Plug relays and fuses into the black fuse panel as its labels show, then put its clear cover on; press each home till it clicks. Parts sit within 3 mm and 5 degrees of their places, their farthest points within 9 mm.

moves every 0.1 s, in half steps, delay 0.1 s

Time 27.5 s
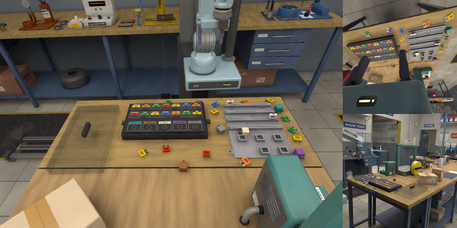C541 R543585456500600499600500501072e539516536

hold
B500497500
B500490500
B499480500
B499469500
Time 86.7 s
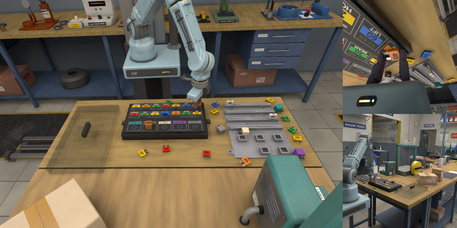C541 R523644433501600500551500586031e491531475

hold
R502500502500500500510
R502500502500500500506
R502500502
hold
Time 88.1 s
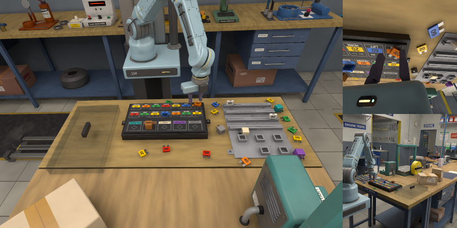C541 R524640434501600500600499509035e498528482

R502490498489570507500
R504482498477534511500
R506480499472520513500
R506486497470516515500
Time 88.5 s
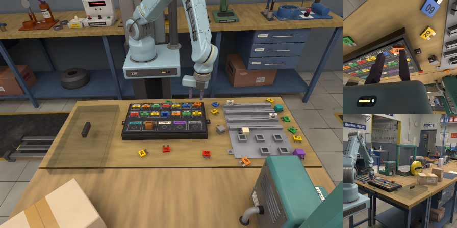C541 R525636434493599487596503471035e508527493

R507492493470516515500
R509494495468518513500
R507498495469518511500
R508502497469516511500
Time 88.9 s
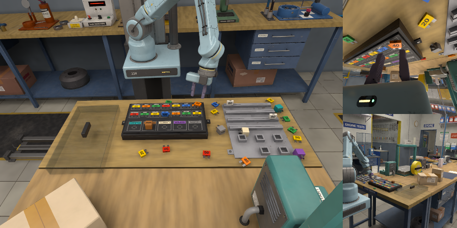C541 R526635432481592466591504458035e522532507

R506508497469516511500
R504512498469514509500
R502510498481508506500
hold
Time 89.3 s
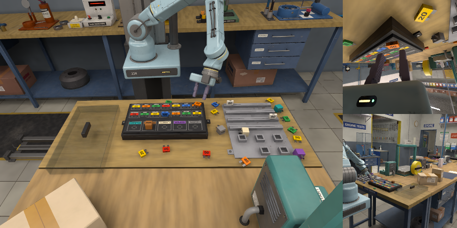C541 R527637432471582451586500449035e535543519

hold
R500500502500500500500
hold
hold
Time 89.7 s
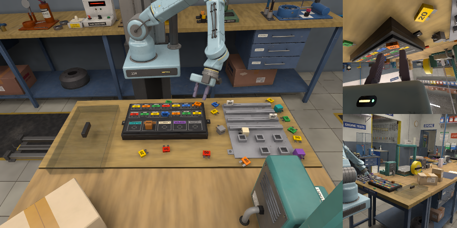C541 R527638432471582451586500448035e535543519

hold
R498510496500498500500
R495520493
R495522491500498500500
R497518494
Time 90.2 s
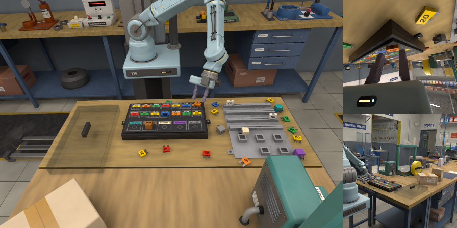C541 R526641431471582451586500450035e536545517

R498514496
R498508498
R498504498
hold
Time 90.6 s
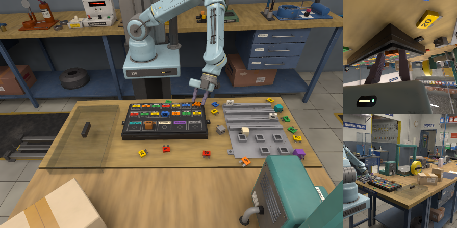C541 R526643430472582451586500450035e536547516

hold
R500500500500500500482
hold
hold
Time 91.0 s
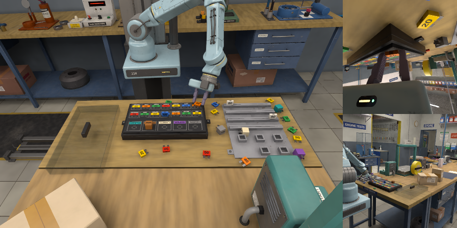C541 R526643430472582451586500450027e536547516

hold
hold
hold
R500476500
R500458500502494504500
